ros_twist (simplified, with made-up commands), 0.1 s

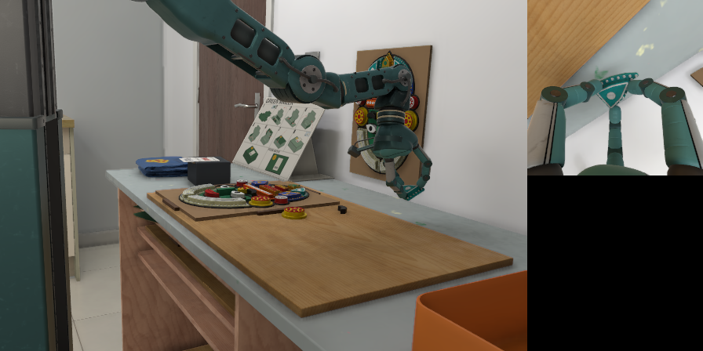R 667 152 89, 44 11 -89, 73 54 42, 40, tips 0 -29 152, 24 14 152, -25 14 152. Base. Camera 67 -801 302, 25 95 -18, 97 -25 3

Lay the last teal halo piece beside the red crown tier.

twist: {linear: {x: -0.050, y: 0.247, z: 0.013}, angular: {x: 0.73, y: 0.23, z: -1.07}}
gripper: {position: 0.025}
thumb: {thumb_x: 0.000, thumb_y: 0.000, thumb_z: 0.000}
index: {index_x: 0.000, index_y: 0.000, index_z: 0.000}
middle: {middle_x: 0.000, middle_y: 0.000, middle_z: 0.000}
cmd_vel: {linear: {x: 0.000, y: 0.000}, angular: {z: 0.00}}
